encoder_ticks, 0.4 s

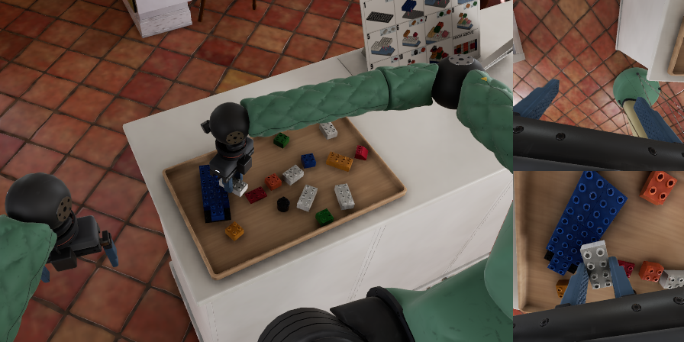R joints 76 7 -92 98 76 -88 50, 632 229 71, -1 0 -100, 66 -75 0, 30. L joints -53 70 62 137 86 -103 30, 406 560 230, 0 0 -100, 0 -100 0, 110. Torso joints 811. Base. Camera -48 360 1033, 58 -16 -80, -26 -97 1
2915,2133,1001,3161,2911,1048,2613,30,1441,2843,2748,3608,3029,876,2385,110,811,0,0,2048

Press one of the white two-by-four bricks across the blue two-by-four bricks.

2940,2090,985,3072,2936,1078,2240,20,1442,2843,2749,3609,3029,876,2386,110,811,0,0,2048
